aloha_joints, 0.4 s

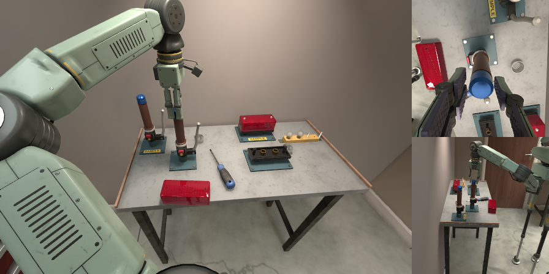R joints -44 118 74 88 62 105 60, 714 -58 1063, 0 0 -100, 93 -36 0, 39. Torso joints 605. Base. Camera 238 -23 1344, 74 -20 -65, -27 -96 0
[-0.762, 2.059, 1.300, 1.528, 1.076, 1.830, 1.040, 0.32, 0.605, 0.000, 0.000, 0.000]

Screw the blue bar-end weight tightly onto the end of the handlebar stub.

[-0.765, 2.072, 1.311, 1.528, 1.064, 1.821, 0.419, 0.22, 0.605, 0.000, 0.000, 0.000]
